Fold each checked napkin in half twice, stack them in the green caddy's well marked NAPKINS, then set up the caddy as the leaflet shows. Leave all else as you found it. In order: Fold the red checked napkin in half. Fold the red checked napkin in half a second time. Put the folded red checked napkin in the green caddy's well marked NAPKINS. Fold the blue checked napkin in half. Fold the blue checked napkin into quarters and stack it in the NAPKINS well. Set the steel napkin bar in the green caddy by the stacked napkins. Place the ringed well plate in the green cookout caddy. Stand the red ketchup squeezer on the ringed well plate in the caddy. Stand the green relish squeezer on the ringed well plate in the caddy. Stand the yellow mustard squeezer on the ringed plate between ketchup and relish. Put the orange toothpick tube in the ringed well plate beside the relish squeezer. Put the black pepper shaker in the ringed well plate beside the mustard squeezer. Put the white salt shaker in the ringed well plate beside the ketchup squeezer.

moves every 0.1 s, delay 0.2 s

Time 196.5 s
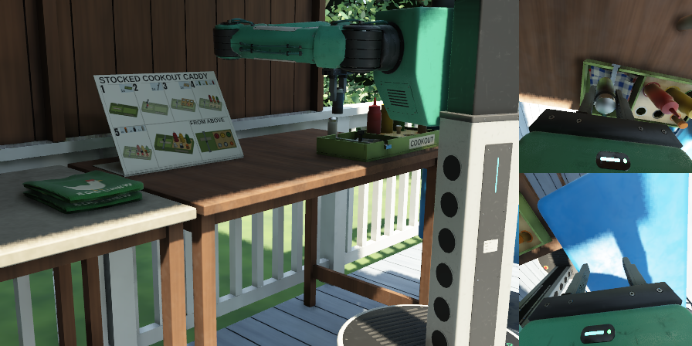C512 R709532774500600500585500553063e775504716 L570544720499600500572500570035e481496692

L558504512
L557505520
L556505525
L555505527
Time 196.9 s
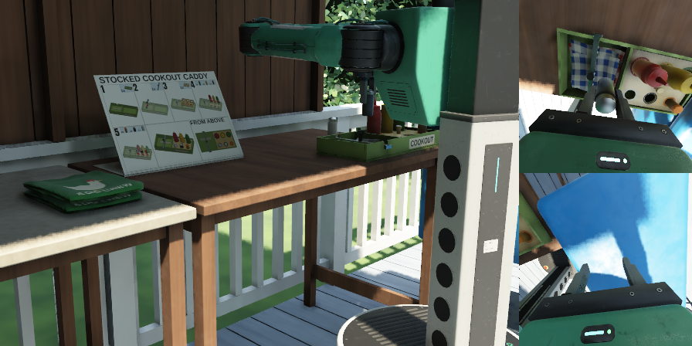C512 R709532774500600500585500553063e775504716 L594546724499600499572501570035e502495714

L555505527
L553506525
L549510524
L537519519
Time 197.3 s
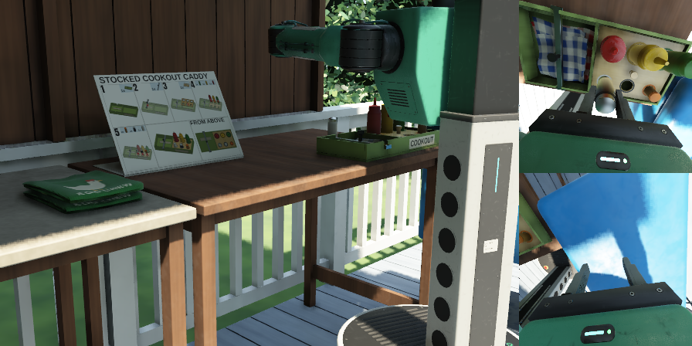C512 R709532774500600500585500553063e775504716 L617549735500600499572501570035e524496728

L524527513
L510526506
L502519502501500500500
L499509499
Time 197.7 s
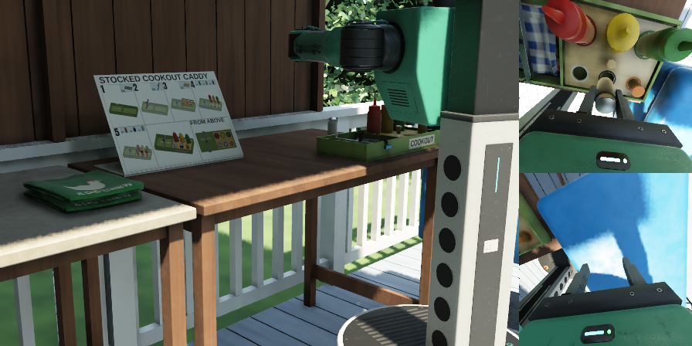C512 R709532774500600500585500553063e775504716 L629558740500600499572501570035e536501732

hold
hold
L499499500
L499500500
L500502499
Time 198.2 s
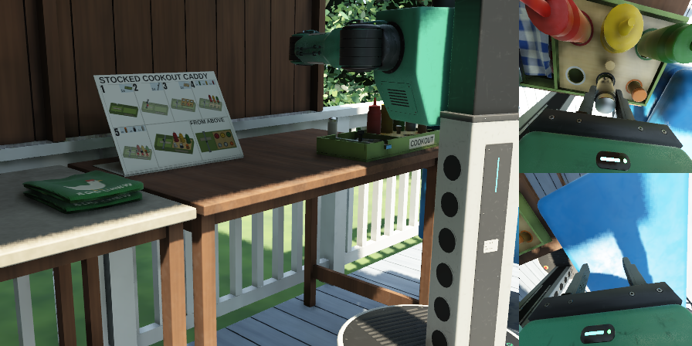C512 R709532774500600500585500553063e775504716 L629561740500600500572500570035e536502732

L501504499
L500505499
L500506499
L499507499
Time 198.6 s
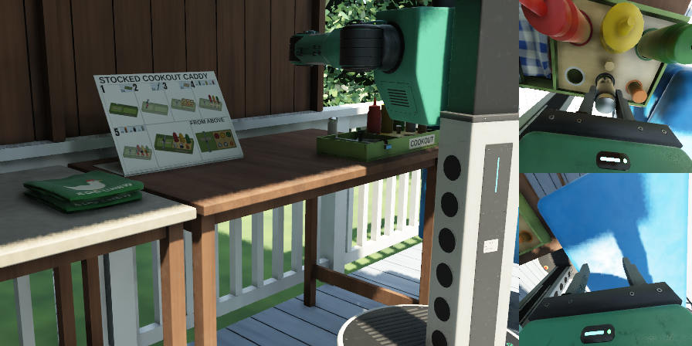C512 R709532774500600500585500553063e775504716 L630562741500600500572500570035e536503733

L499508499
L499505498
hold
L500499499
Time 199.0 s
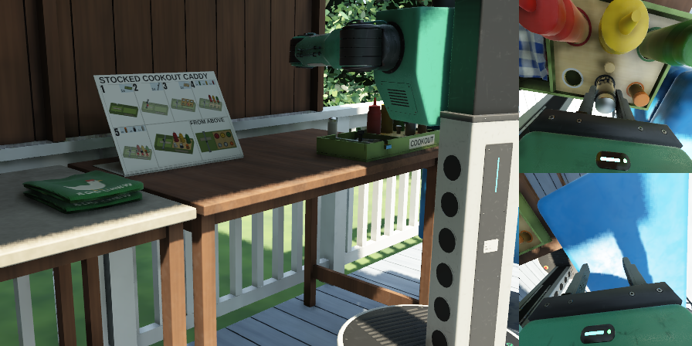C512 R709532774500600500585500553063e775504716 L629566741500600500572500570035e536505732

hold
L500500499
L500504498
L500508498
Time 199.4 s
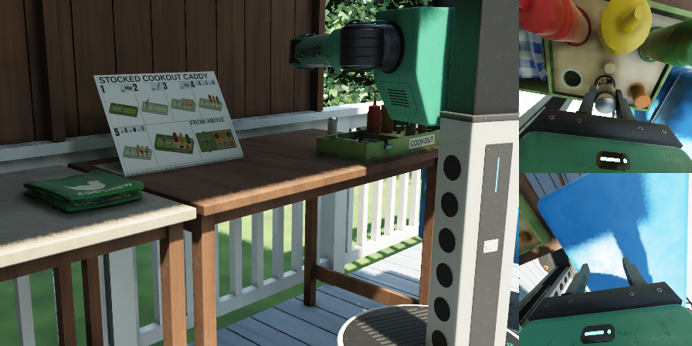C512 R709532774500600500585500553063e775504716 L629566741500600500572500570035e537505732

L500513498
L500515499
L499514499
L499510498
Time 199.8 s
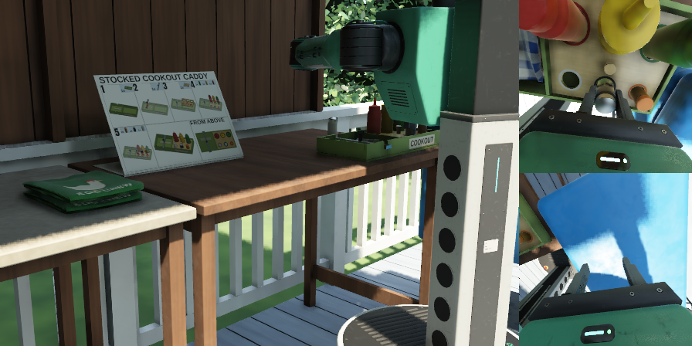C512 R709532774500600500585500553063e775504716 L630570741500600500572500570035e537508732

hold
L500501499
hold
hold
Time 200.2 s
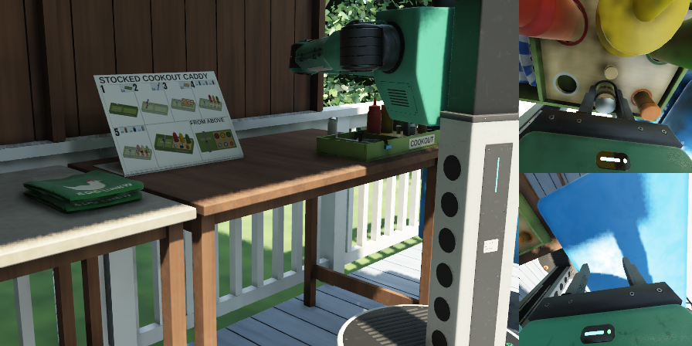C512 R709532774500600500585500553063e775504716 L630574741500600500572500570035e537510732

L500500499501500500516
hold
hold
hold
L499498499
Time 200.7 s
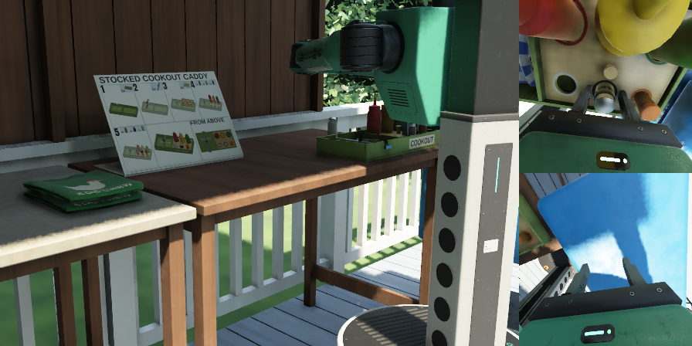C512 R709532774500600500585500553063e775504716 L630574741500600501572500570051e537510732

L499492499
L499482499
L500466499
L500452499
L498441500
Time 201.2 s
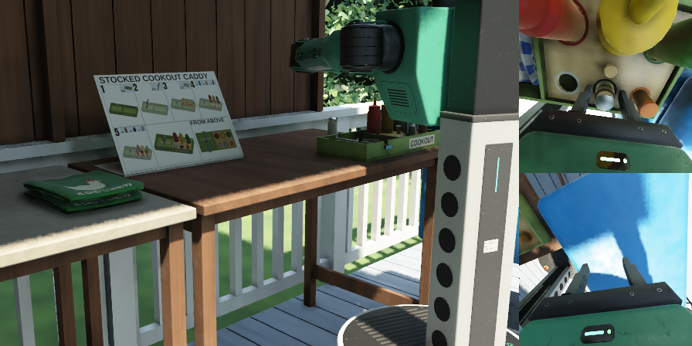C512 R709532774500600500585500553063e775504716 L630569741500600501572500570051e537506732

L494437502
L485441509
L475450518
L463468528
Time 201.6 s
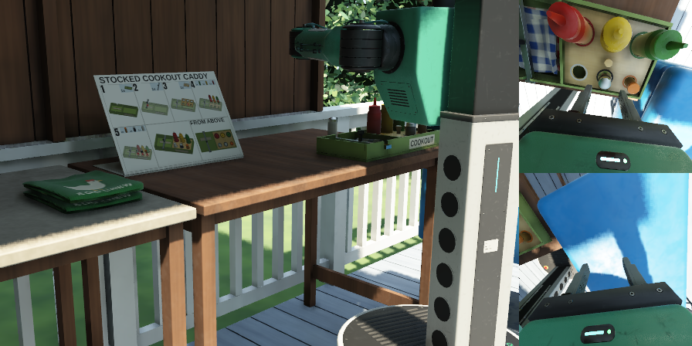C512 R709532774500600500585500553063e775504716 L628546742500600501572500570051e534492731

L454486534499500499503
L450503537
L449512538500500500500
L450517538
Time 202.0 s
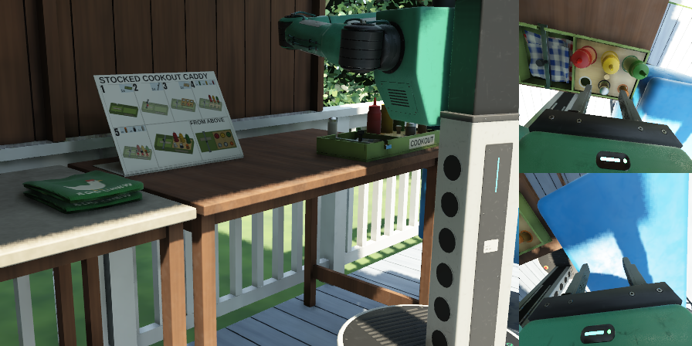C512 R709532774500600500585500553063e775504716 L612534754501600500572500570054e521491726

L450517538e478507488
L451517538e481508489
L450517538
L451518537
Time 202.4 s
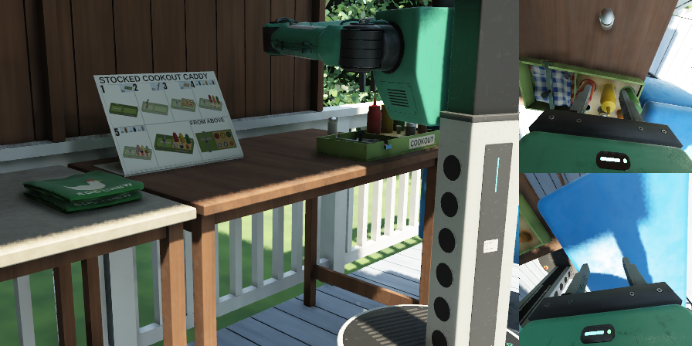C512 R709532774500600500585500553063e775504716 L592541771500600500572500569054e511494721

L453520536
L463527528
L474534519
L487530509
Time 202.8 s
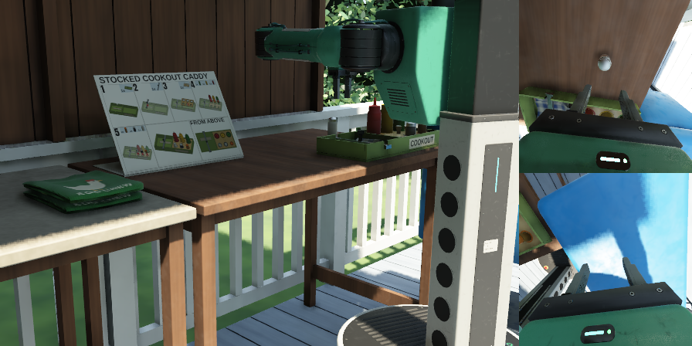C512 R709532774500600500585500553063e775504716 L572550787500600500572500570054e508500719

L495522502
L500510499
hold
hold
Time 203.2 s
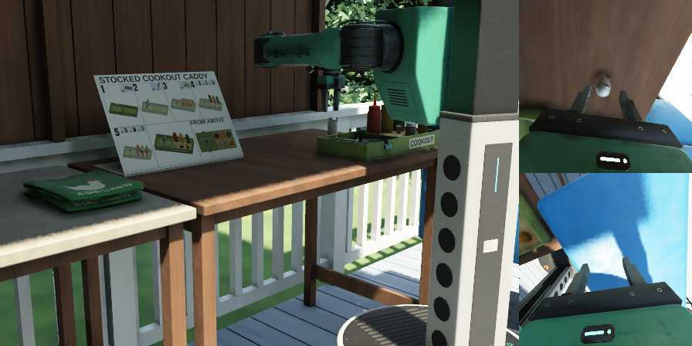C512 R709532774500600500585500553063e775504716 L567561791500600500572500570054e507505718

hold
L501502496
L502508494
L502517493
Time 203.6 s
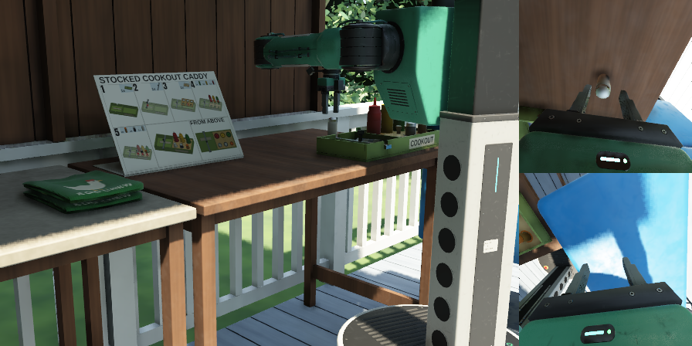C512 R709532774500600500585500553063e775504716 L568562791500600500572500570054e507505718

L502524493
L501524495
L500519498
L500514499
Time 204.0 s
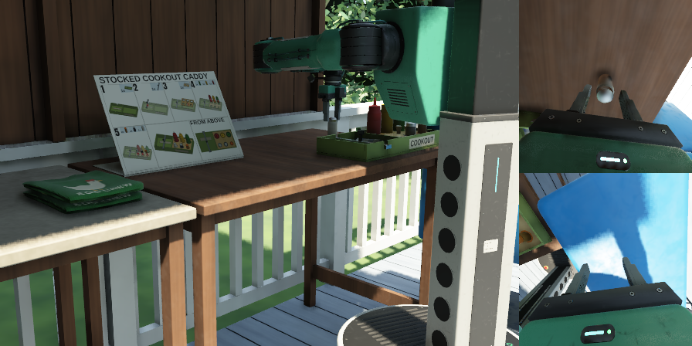C512 R709532774500600500585500553063e775504716 L569571789500600500572500570054e507510718

L500511498
L500505499
hold
L500499499
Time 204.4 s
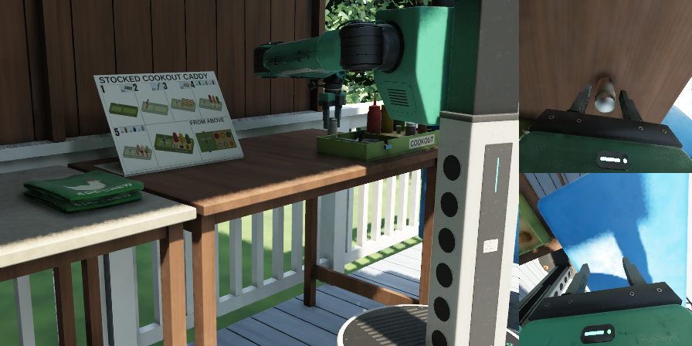C512 R709532774500600500585500553063e775504716 L569576789500600500572500570054e507512718

L500499498500500500495
hold
hold
L499499499500500500495
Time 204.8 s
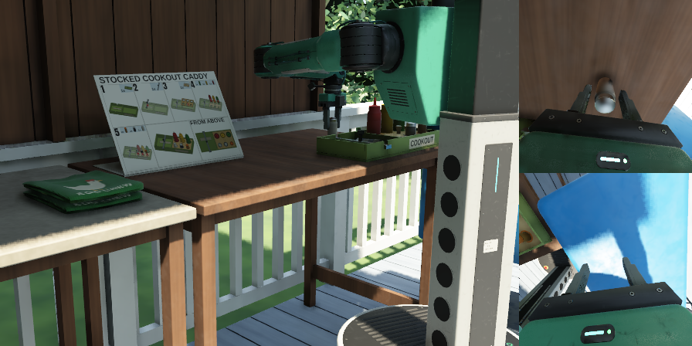C512 R709532774500600500585500553063e775504716 L569576789500600500572500570049e507512718

hold
L499499499500500500495
hold
L500499499500500500495
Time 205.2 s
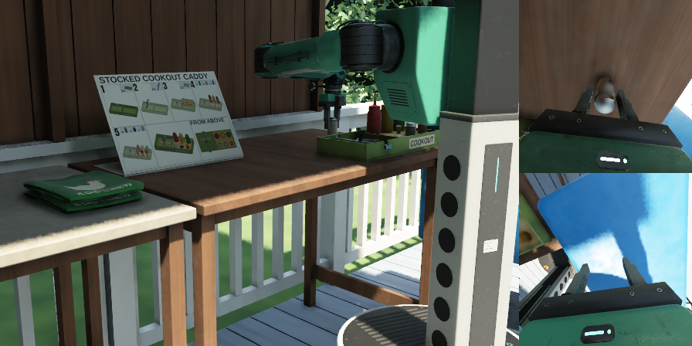C512 R709532774500600500585500553063e775504716 L569576789500600500572500570039e507512718

hold
L500499499500500500495
hold
L499499499501500500495
hold
L499499498500500500504
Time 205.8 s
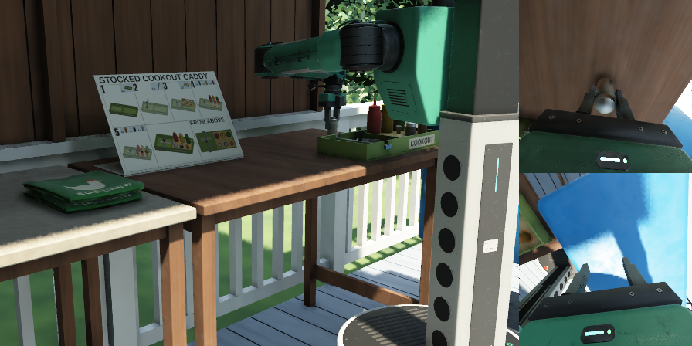C512 R709532774500600500585500553063e775504716 L569576789500600500572500570036e507512718

hold
L500499499
hold
L500498499
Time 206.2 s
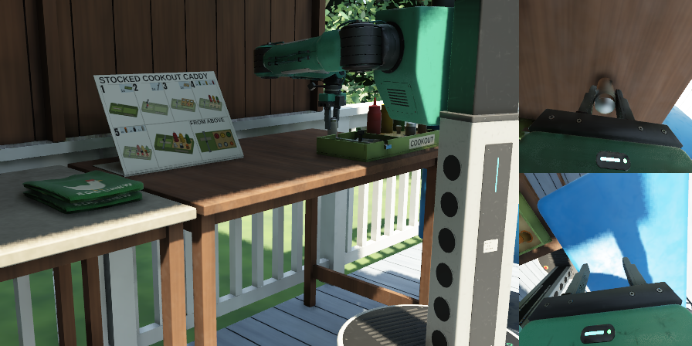C512 R709532774500600500585500553063e775504716 L569576789500600500572500570035e507512718

L500492499
L500483499
L500468497
L502455495
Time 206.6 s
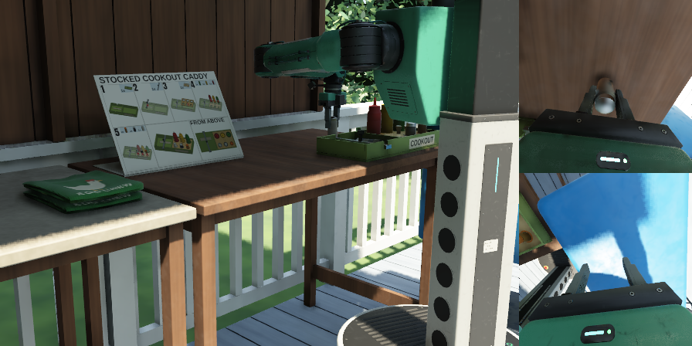C512 R709532774500600500585500553063e775504716 L569573789500600500572500569035e507511718

L506445491
L511442484
L517444476500500499500
L523450470
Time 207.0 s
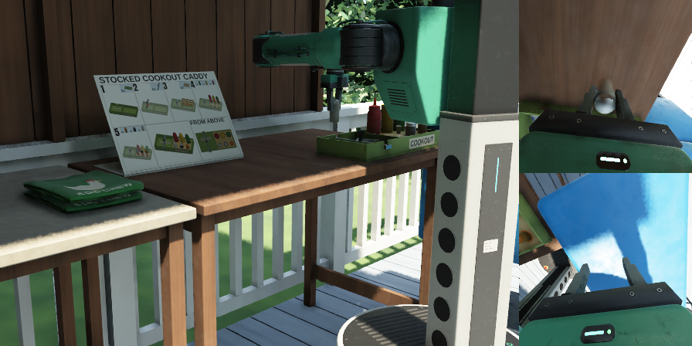C512 R709532774500600500585500553063e775504716 L571552785500600500572500569035e506500717

L528457464
L531464459
L534470455
L536473453e508481503
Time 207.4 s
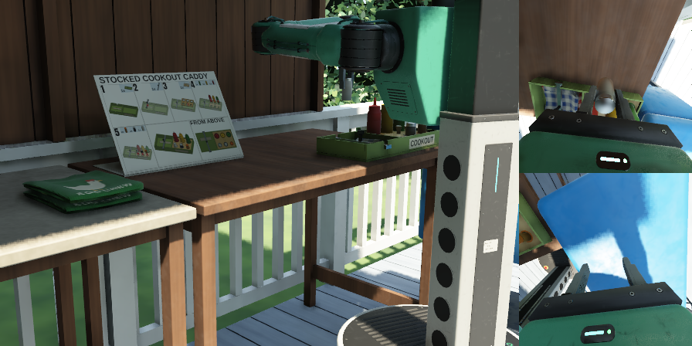C512 R709532774500600500585500553063e775504716 L582534771500600501572499569035e506491717

L537475453
L537475453
L537477453
L537481452
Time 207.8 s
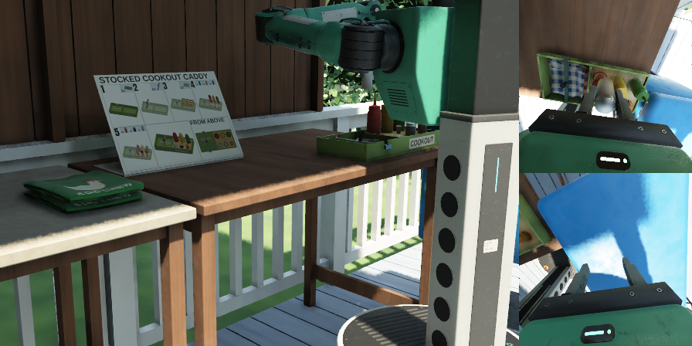C512 R709532774500600500585500553063e775504716 L597523752500600501572500570035e510483719

L535494454
L532510459500500500500
L524531469
L517548478
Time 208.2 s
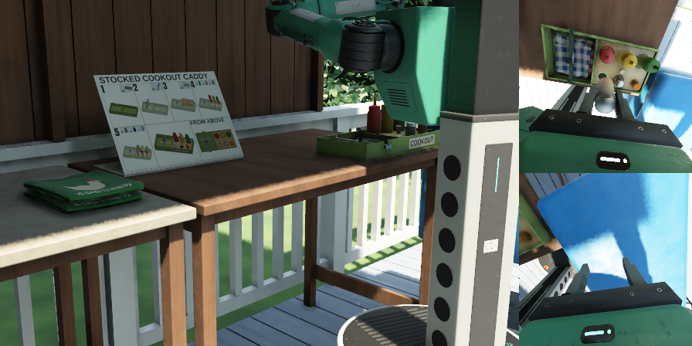C512 R709532774500600500585500553063e775504716 L611521734500600501572500569035e519479723

L508558488e505528508
L503561494
L500556498
L500549498
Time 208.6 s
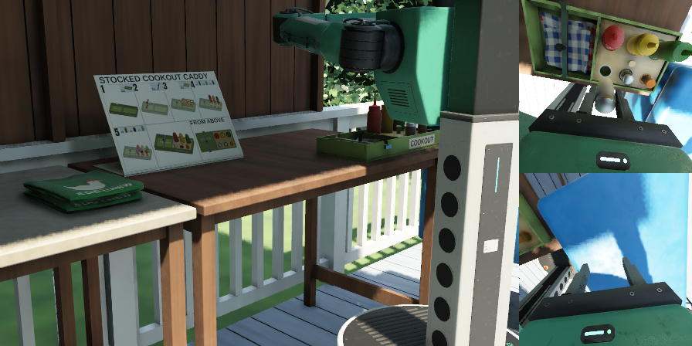C512 R709532774500600500585500553063e775504716 L616544728500600500572500569035e522489726

L500536498
L500523499
L499509499
L499502499
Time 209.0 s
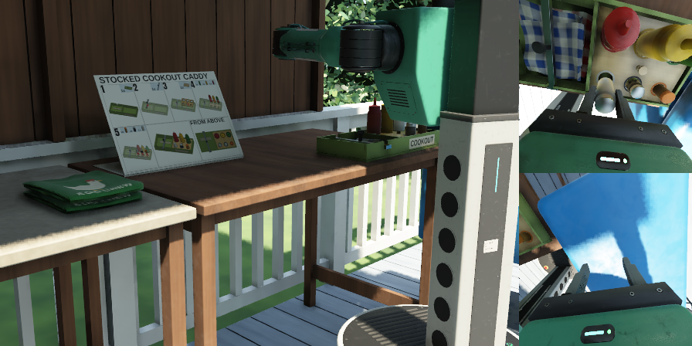C512 R709532774500600500585500553063e775504716 L616560728500600500572500569035e523499727

hold
hold
L499501499
L499503499
L499504499
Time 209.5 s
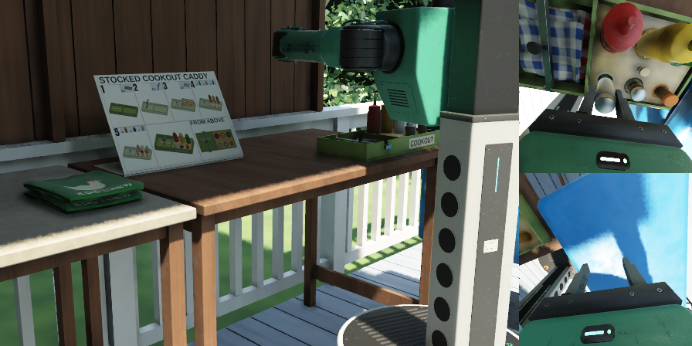C512 R709532774500600500585500553063e775504716 L616561728500600500572500569035e522500727

L499505499
L499507499
L499508499
L500506499
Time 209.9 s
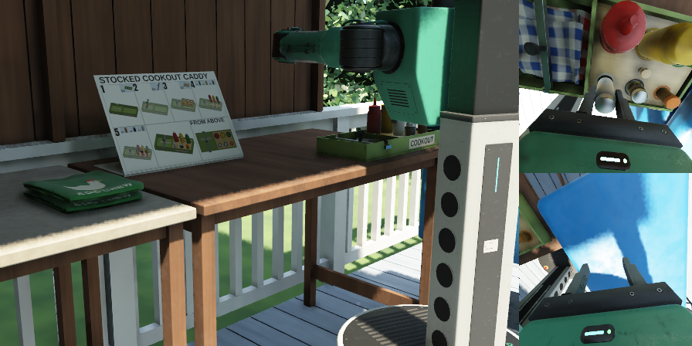C512 R709532774500600500585500553063e775504716 L616563728500600500572500569035e522501727

hold
hold
hold
L499503498
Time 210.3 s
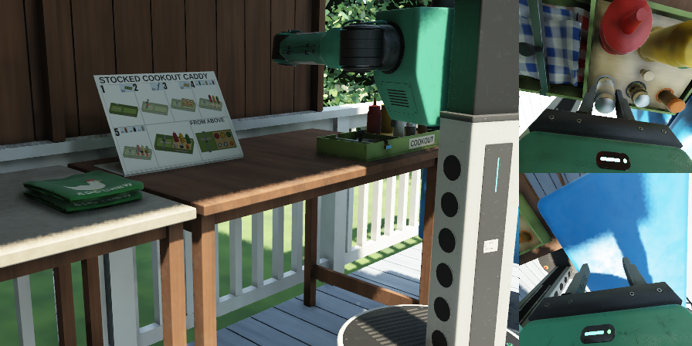C512 R709532774500600500585500553063e775504716 L616565728500600500572500569035e522502727

L499509498
L499514498
L499515499
L500514499
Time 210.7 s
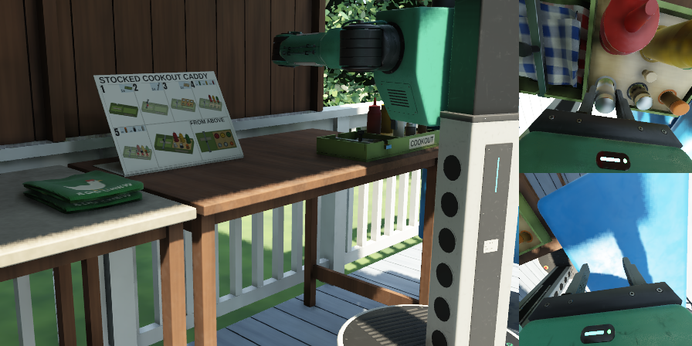C512 R709532774500600500585500553063e775504716 L616569728500600500572500569035e522504727

L500510499
L500504499
hold
hold
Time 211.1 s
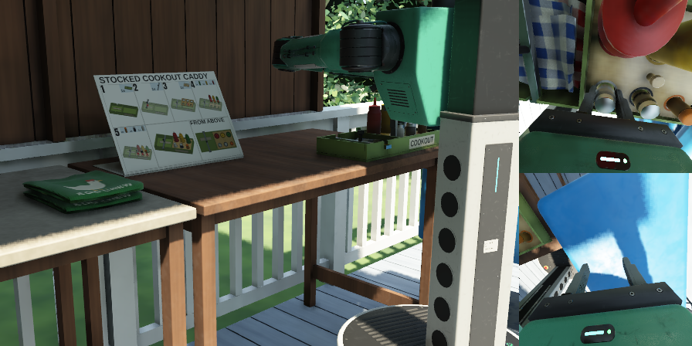C512 R709532774500600500585500553063e775504716 L616574728500600500572500569035e523507727

L499500499500500500516
hold
hold
hold
L500498499
